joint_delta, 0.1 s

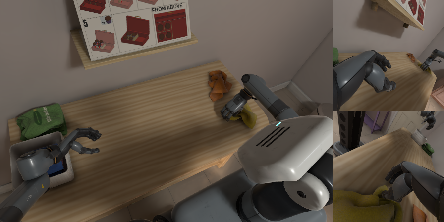R joints 15 56 -14 68 92 -89 -102, 457 -480 799, -1 -6 -100, -5 100 -6, 32, tips 17 23 124, 26 71 125, 6 71 124, -15 72 121. L joints 54 86 -96 98 14 42 118, 503 217 974, -30 -81 -50, -94 35 -1, 43, tips 16 -17 124, 26 -77 125, 6 -77 125, -15 -77 121. Torso joints 707. Base. Camera 66 227 1757, 48 -34 -81, -46 -88 10

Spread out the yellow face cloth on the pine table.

R501498499496499501497501t500500500i500500500m500500500r500500500 L500500500500500500500501t500499500i500501500m500500500r500500500 B500500500
